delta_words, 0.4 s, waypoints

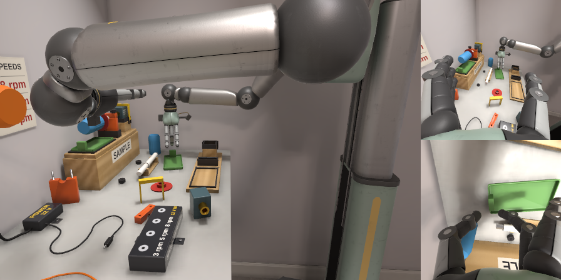R -188 337 1191, 0 100 0, 16 0 -99, 31, tips 0 -27 145, 23 101 131, 0 21 146, -23 99 132. L -238 58 601, -11 7 99, 99 -3 12, 126, tips 0 76 145, 23 -74 147, 0 -74 147, -23 -74 147. Base. Camera 1241, 0 27 96, 100 1 0

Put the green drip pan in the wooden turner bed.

R down 43 tipright 1 close 4t500503500i500502499m500501500r500504497 L right 0 tipaway 0 B500500500
